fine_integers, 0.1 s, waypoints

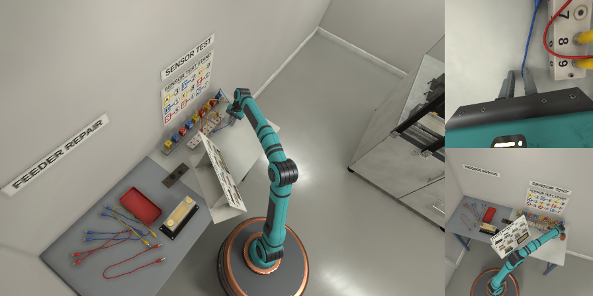R 729 -391 15, -4 27 -96, 99 15 0, 18. Camera 302 538 1339, 22 -48 -85, -77 -62 15
72903,-39149,1541,-19052,-22153,-2608,1836

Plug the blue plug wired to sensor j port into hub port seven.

72104,-37067,1633,-18039,-21929,-3362,1835
